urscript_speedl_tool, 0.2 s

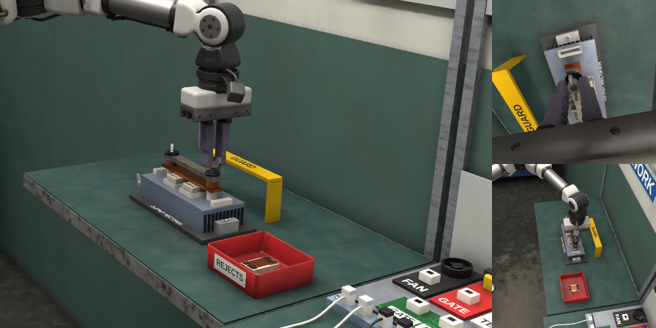R -33 405 1312, 0 100 0, -82 0 -58, 16. Camera 1310, 2 30 95, 100 -5 0

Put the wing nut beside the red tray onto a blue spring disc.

speedl(in_tool([0.001, 0.001, 0.017, 0.00, 0.00, 0.00]), a=5)
rq_move(255)
